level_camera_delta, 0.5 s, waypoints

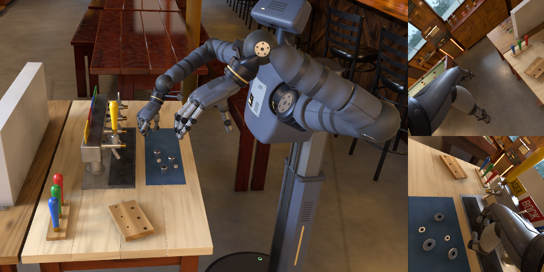R -173 839 1575, 0 100 0, -59 0 -81, 14, tips 17 27 107, 17 68 108, 6 43 74, -10 40 66, -22 39 59. L 29 441 869, 0 100 0, 98 0 20, 96, tips 15 12 123, 21 -106 124, 4 -106 125, -13 -107 122, -28 -104 102. Base. Camera 969, 3 47 88, 100 -6 0

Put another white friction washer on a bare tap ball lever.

R537603504500484500499t500500500i500500500m500500499r500500500l500500500 L500500500 B500500500
